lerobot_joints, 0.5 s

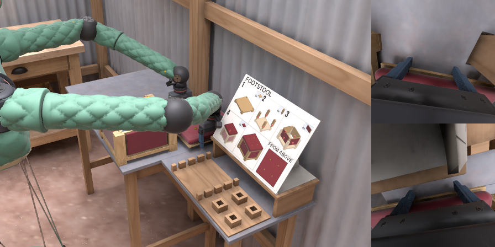R joints 87 30 -111 76 -90 71 -42, 917 -191 36, -1 -7 -100, -100 2 1, 98. L joints 87 25 -111 74 -87 68 -42, 922 111 35, 0 0 -100, 100 -2 0, 100. Torso joints 726. Base. Camera 38 -1471 1103, 42 73 -53, 87 -50 1
{"right_j1.pos": 87.3, "right_j2.pos": 29.9, "right_j3.pos": -110.6, "right_j4.pos": 75.8, "right_j5.pos": -89.9, "right_j6.pos": 70.7, "right_j7.pos": -42.3, "right_grip.pos": 89, "left_j1.pos": 87.2, "left_j2.pos": 24.7, "left_j3.pos": -110.8, "left_j4.pos": 73.7, "left_j5.pos": -86.6, "left_j6.pos": 67.6, "left_j7.pos": -42.1, "left_grip.pos": 91, "t1.pos": 725.5, "forward.pos": 0.0, "left.pos": 0.0, "turn_left.pos": 0.0}

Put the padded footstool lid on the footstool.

{"right_j1.pos": 87.1, "right_j2.pos": 29.1, "right_j3.pos": -110.5, "right_j4.pos": 75.5, "right_j5.pos": -89.9, "right_j6.pos": 70.8, "right_j7.pos": -41.9, "right_grip.pos": 89, "left_j1.pos": 87.1, "left_j2.pos": 23.8, "left_j3.pos": -110.7, "left_j4.pos": 73.2, "left_j5.pos": -86.6, "left_j6.pos": 67.7, "left_j7.pos": -41.7, "left_grip.pos": 91, "t1.pos": 725.4, "forward.pos": 0.0, "left.pos": -0.1, "turn_left.pos": 0.0}
